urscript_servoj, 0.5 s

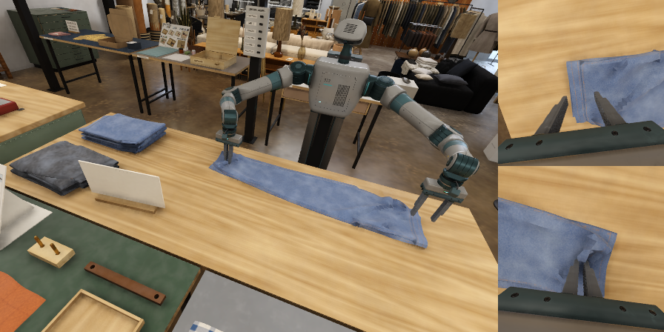R joints 58 53 -55 87 -110 97 -153, 634 -442 838, 1 -1 -100, 0 -100 1, 11. L joints 72 46 -59 66 -109 101 -165, 712 472 912, 0 0 -100, 0 -100 0, 66. Torso joints 683. Base. Camera 1602 -25 1617, -76 -23 -61, -35 93 8
servoj([1.0138, 0.9241, -0.9573, 1.5253, -1.9191, 1.6978, -2.6674]) # right
rq_move(234) # right
servoj([1.2636, 0.8020, -1.0272, 1.1550, -1.9004, 1.7622, -2.8815]) # left
rq_move(124) # left
set_torso([0.683])
set_base([0.000, 0.000, 0.0000])

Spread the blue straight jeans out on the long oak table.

servoj([1.0342, 0.9250, -0.9516, 1.5329, -1.8963, 1.7241, -2.6680]) # right
rq_move(243) # right
servoj([1.2635, 0.8033, -1.0268, 1.1572, -1.8999, 1.7627, -2.8807]) # left
